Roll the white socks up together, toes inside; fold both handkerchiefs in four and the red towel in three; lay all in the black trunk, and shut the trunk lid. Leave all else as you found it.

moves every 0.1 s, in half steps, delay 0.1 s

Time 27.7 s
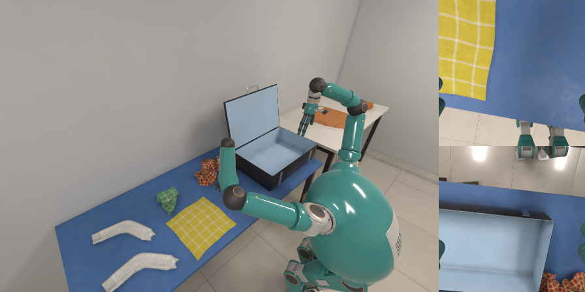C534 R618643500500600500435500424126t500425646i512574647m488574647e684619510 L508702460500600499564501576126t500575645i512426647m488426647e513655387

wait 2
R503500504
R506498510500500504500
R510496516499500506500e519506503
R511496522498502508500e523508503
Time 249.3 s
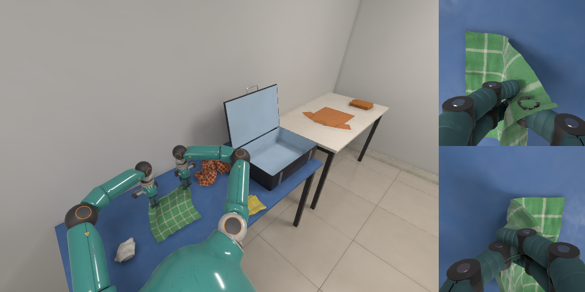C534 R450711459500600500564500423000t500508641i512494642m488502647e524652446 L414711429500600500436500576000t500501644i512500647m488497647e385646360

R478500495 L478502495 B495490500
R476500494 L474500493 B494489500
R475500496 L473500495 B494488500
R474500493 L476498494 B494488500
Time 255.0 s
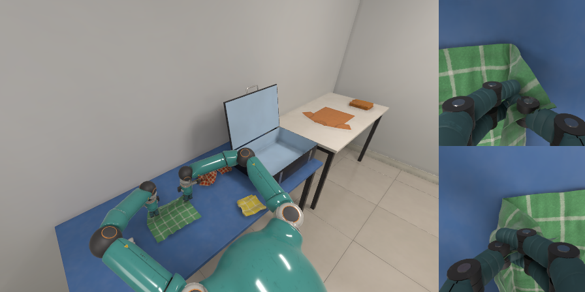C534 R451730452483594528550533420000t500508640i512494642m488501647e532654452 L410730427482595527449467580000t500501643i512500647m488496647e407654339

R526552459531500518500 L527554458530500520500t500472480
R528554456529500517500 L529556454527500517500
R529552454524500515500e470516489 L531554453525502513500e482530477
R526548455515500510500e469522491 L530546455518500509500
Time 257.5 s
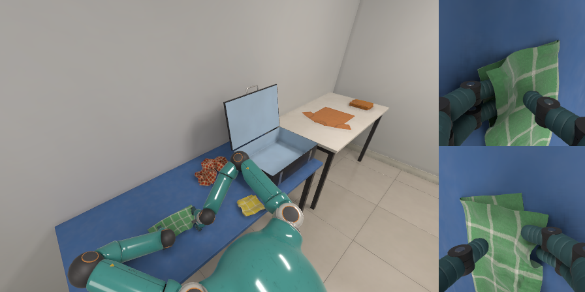C534 R465745431467579552542561433036t500471644i512517646m488530647e523657448 L424746405468579552458439567020t500520646i512482646m488482646e401662327

hold
hold
hold
R508498489 L507498490
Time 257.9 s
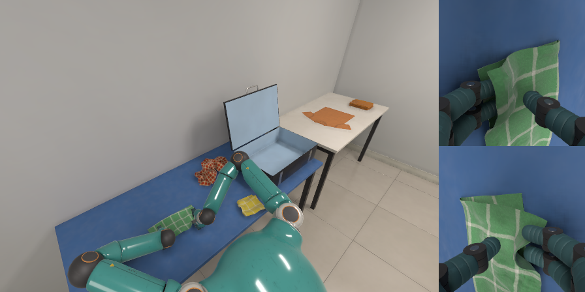C534 R465745431467579552542561433021t500480645i512518646m488519646e523657448 L424746405468579552458439567020t500520646i512482646m488482646e401662327

R514498478 L514498478e502494496
R517496473498500499500 L517496473497500501500
R515492476496500498500t500495500i500505500m500504500e497490494 L515492476496500498500t500504500i500495500m500496500
R510486480489500494500e508480497 L512486481489500494500m500495500
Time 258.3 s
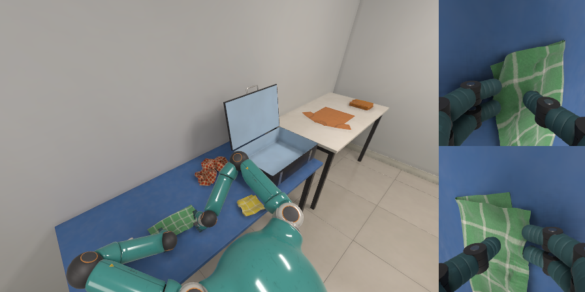C534 R468745426468580551542561433021t500480645i512518646m488519646e522657447 L427745401468579551458439567021t500520646i512482646m488482647e401660326

R506478488483500489500m500504500 L506478488482500491500t500504500
R505472496479500484500i500502500 L503470495478500486500
R501464503475500483500t500496500i500505500m500505500 L497464501474498484500t500504500i500496500m500496500
R496458512471500483500t500495500i500506500m500505500 L493456510473498482500t500505500i500494500m500495500
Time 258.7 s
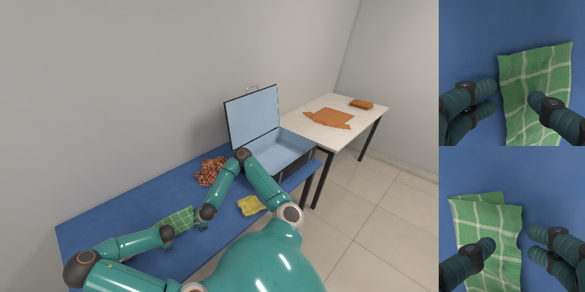C534 R469740424475588541547548426030t500476645i512523647m488523646e526652448 L428740398474588540453452575030t500524646i512477646m488477647e402655324

R491452522471500483500 L487450516473498482500i500495500
R482444538473498483500 L475444526473496482500
R478438552475494483500m500501500 L466438534475496483500
R474434563477494484500 L460434542475496483500e518480534
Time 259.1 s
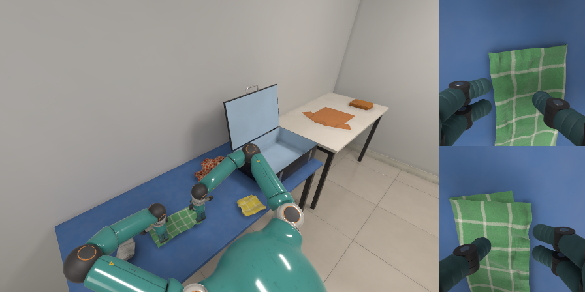C534 R466727431488597519554523419040t500471645i512528647m488527646e537649452 L423727403487597520446477581039t500529646i512472646m488473647e405647325

R471432568477494484500 L456432545474494484500
R471432568477494484500 L454430546476494485500
R473436565479494484500 L457436543479494484500
R483460541487496491500 L473460526
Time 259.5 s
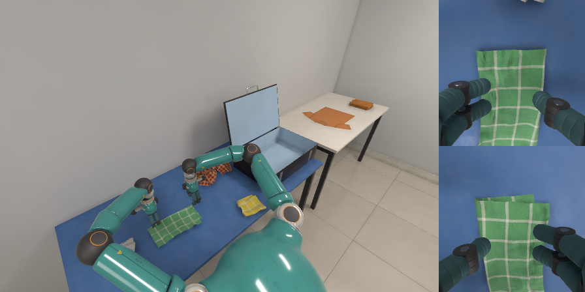C534 R461714444498600504558504419040t500471645i512528647m488528646e537649452 L415714411498600504442496581039t500529646i512472646m488472647e409645334

R494486515 L491486509496500498500
hold
hold
R508534477500504500500t500504500i500496500m500496500
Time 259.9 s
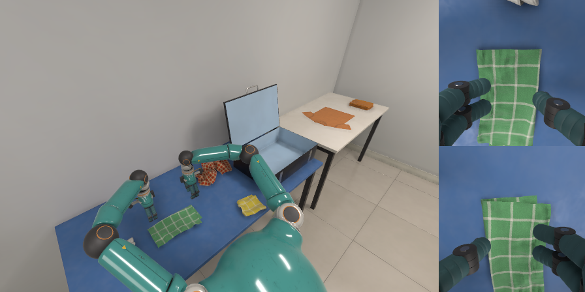C534 R460710447500600500559500419040t500471645i512528647m488528646e534650451 L414711413500600500441500581039t500529646i512472646m488472647e411646339

R516566452500506500500t500510500i500490500m500495500e505510507
R521580443500508500500t500504500i500495500e505512507
R521576443501508503500t500505500i500495500m500495500
R518576448500508500500t500503500i500496500m500495500
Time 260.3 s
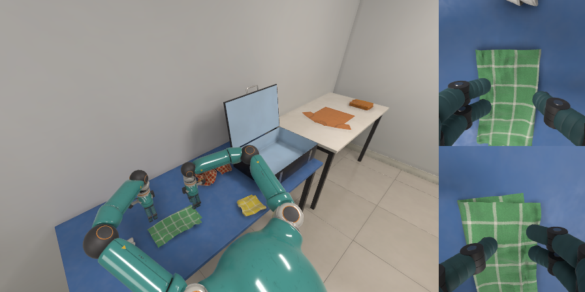C534 R464726436500600500555500416028t500477645i512522647m488522646e535653453 L413711413500600500441500581039t500529646i512472646m488472647e411646339

R516574456500506500500t500501500i500499500m500499500
R509568469500504500500t500508497i500494498m500494498
R507562481t500501500i500499500m500498500
R503552490t500506498i500494498m500495498
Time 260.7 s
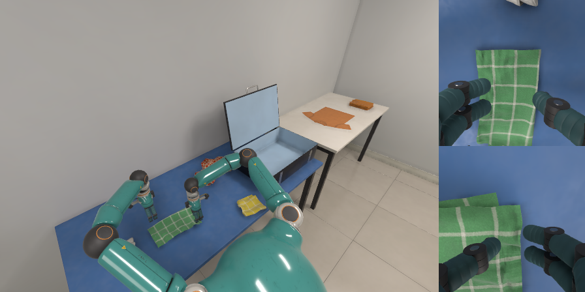C534 R466739429500600500552500414018t500483644i512517646m488518646e533657454 L413711413500600500441500581039t500529646i512472646m488472647e411646339

R502546496t500512496i500490497m500490497
R499538502t500501500i500499500m500499500
R499534502t500494503i500505502m500504502
R500520500
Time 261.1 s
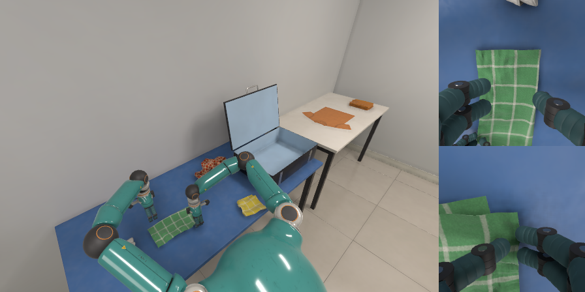C534 R466749429500600500552500414012t500486644i512514645m488515645e530663454 L413711413500600500441500581039t500529646i512472646m488472647e411646339

hold
Rt500497501
hold
Rt500503500i500496500m500497500
R498502504t500504500m500496500
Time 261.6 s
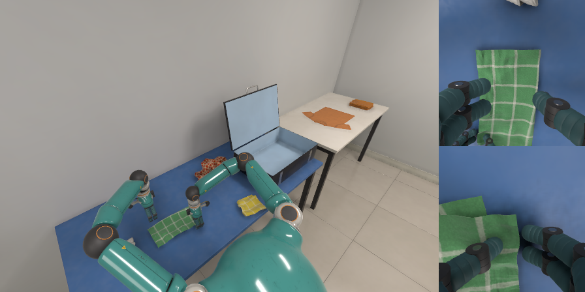C534 R466750428500600500552500414018t500483645i512518646m488517646e530664454 L413711413500600500441500581039t500529646i512472646m488472647e411646339

R496502507i500495500
R495502509t500504500i500495500m500496500
R495502509t500504500i500495500m500496500
Ri500495500m500496500
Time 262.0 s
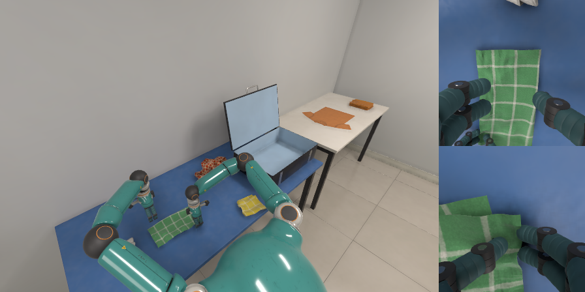C534 R465750430500600500552500414007t500488645i512512646m488513646e530664454 L413711413500600500441500581039t500529646i512472646m488472647e411646339

Rt500503501i500495500m500496500
Rt500503501i500495500m500496500
Rt500504500i500495500m500496500
Rt500504500i500495500m500495500
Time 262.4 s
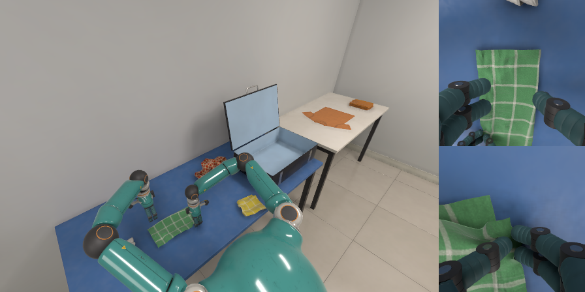C534 R465750430500600500552500414000t500492645i512507647m488509646e530664454 L413711413500600500441500581039t500529646i512472646m488472647e411646339

Rt500504500i500495500m500495500
R502502501t500504500i500495500m500495500
Rt500501500m500494500
Rt500502499i500497499m500498499
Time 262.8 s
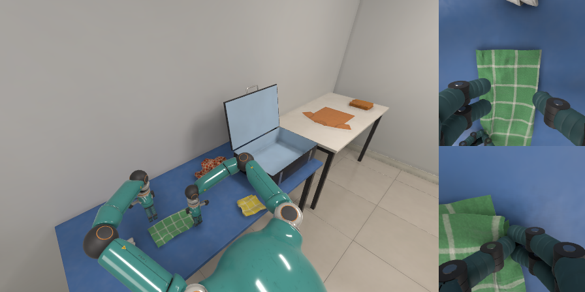C534 R465750430500600500552500414000t500495646i512504648m488505647e530664454 L413711413500600500441500581039t500529646i512472646m488472647e411646339

Rt500516492i500486493m500488494
R498500504t500527483i500477487m500480488
R493482510t500531477i500474483m500475484
R485462519502500501500t500528479m500476485e505476496
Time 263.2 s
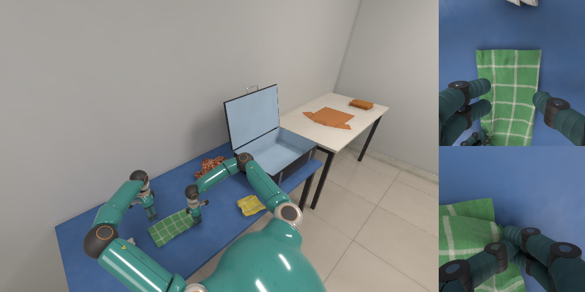C534 R465749431500600500552500415000t500502642i512496644m488500645e530664454 L413711413500600500441500581039t500529646i512472646m488472647e411646339

R483454529504498505500t500525481i500480486
R482458534510496507500t500519485i500485490m500483490
R481466540515492510500i500487492m500485491
R481472544520490513500t500518486i500486491m500484490
